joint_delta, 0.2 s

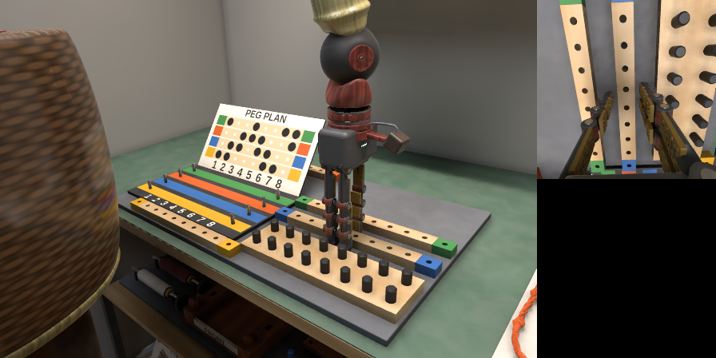R joints 51 44 41 81 -1 14 -125, 360 -410 37, 0 0 -100, -96 26 0, 40. Torso joints 458. Camera -222 -579 386, 81 43 -39, 45 -89 -6

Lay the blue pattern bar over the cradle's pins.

R500501500499500500500460
